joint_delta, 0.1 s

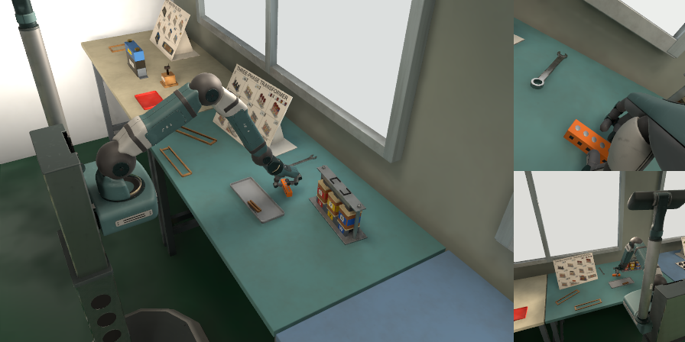R joints 2 55 98 -12 18, 676 8 868, 5 18 -98, 96 -27 0, 19, tips 17 23 106, 17 71 108, 7 43 74. Torso joints 726. Base. Camera -128 -1201 1994, 39 71 -59, 87 -49 -1

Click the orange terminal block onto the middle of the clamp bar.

R499516494489501501t500500500i500500500m500500500 B500500500
